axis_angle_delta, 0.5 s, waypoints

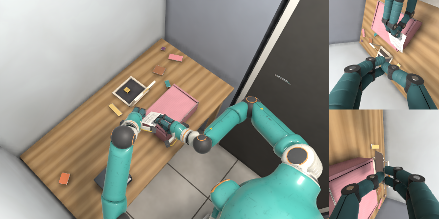R 544 -72 989, 91 6 -42, 42 2 91, 0, tips 0 -7 144, 12 6 146, -12 6 146. L 573 3 1099, 36 -58 -73, -35 65 -68, 0, tips 0 3 145, 12 -6 146, -12 -6 146. Base. Camera 199 283 2023, 31 -35 -88, -71 -70 3

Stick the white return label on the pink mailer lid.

right position: 2.7 -10.2 -1.3; rotation: 0.06 -1.00 0.02 7.0; thumb: 0.0 0.7 -0.3; index: 0.0 -0.6 -0.3; middle: 0.0 -0.7 -0.3
left position: 2.8 -6.5 -8.9; rotation: 0.28 -0.46 -0.84 14.7; thumb: 0.0 -0.1 0.0; index: 0.0 0.2 -0.1; middle: 0.0 0.2 0.0
base: 0.0 0.0 0.0
